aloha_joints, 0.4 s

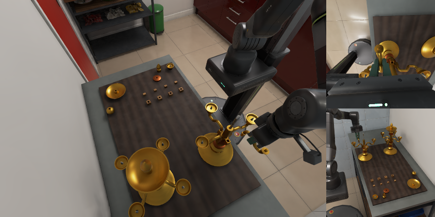R joints -63 36 78 -4 72 150, 360 409 1083, 1 -12 -99, 100 8 0, 10. Torso joints 536. Base. Camera 686 476 1581, -18 -51 -84, -92 40 -4
[-1.094, 0.627, 1.363, -0.069, 1.254, 2.614, 0.09, 0.536, 0.000, 0.000, 0.000]

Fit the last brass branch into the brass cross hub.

[-1.094, 0.653, 1.351, -0.062, 1.245, 2.669, 0.00, 0.536, 0.000, 0.000, 0.000]
